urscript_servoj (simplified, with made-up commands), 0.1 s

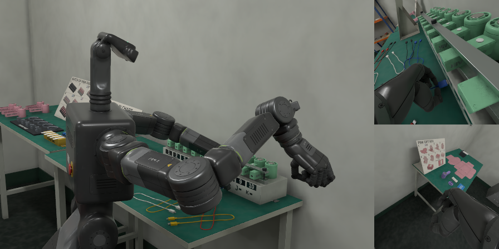R joints 106 77 -80 105 -109 91 -99, 471 -433 323, 15 26 -96, 65 -76 -10, 14, tips 17 27 106, 17 67 108, 6 44 75, -10 40 66, -22 39 60. L joints 77 30 -98 74 -129 100 -15, 555 299 20, 32 11 -94, 33 -94 0, 0, tips 17 -34 107, 19 -55 109, 6 -43 74, -9 -41 66, -21 -39 59. Torso joints 299. Base. Camera -223 -1428 776, 32 91 -25, 94 -33 1
right: servoj([1.8472, 1.3382, -1.4007, 1.8367, -1.8968, 1.5853, -1.7360])
right: rq_move(218)
right: set_thumb([0.017, 0.027, 0.106])
right: set_index([0.017, 0.067, 0.108])
right: set_middle([0.006, 0.044, 0.075])
right: set_ring([-0.010, 0.040, 0.066])
right: set_little([-0.022, 0.039, 0.060])
left: servoj([1.3374, 0.5240, -1.7062, 1.2962, -2.2532, 1.7500, -0.2621])
left: rq_move(254)
left: set_thumb([0.017, -0.034, 0.107])
left: set_index([0.019, -0.055, 0.109])
left: set_middle([0.006, -0.043, 0.074])
left: set_ring([-0.009, -0.041, 0.066])
left: set_little([-0.021, -0.039, 0.059])
set_torso([0.299])
set_base([0.000, 0.000, 0.0000])

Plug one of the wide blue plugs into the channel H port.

right: set_thumb([0.017, 0.026, 0.107])
right: set_index([0.017, 0.068, 0.108])
right: set_middle([0.006, 0.043, 0.074])
right: set_ring([-0.010, 0.041, 0.066])
right: set_little([-0.021, 0.039, 0.060])
left: servoj([1.3380, 0.5227, -1.7060, 1.2928, -2.2540, 1.7483, -0.2643])
left: rq_move(255)
left: set_thumb([0.019, -0.042, 0.102])
left: set_index([0.020, -0.047, 0.103])
left: set_middle([0.006, -0.043, 0.071])
left: set_ring([-0.010, -0.041, 0.063])
left: set_little([-0.021, -0.039, 0.057])
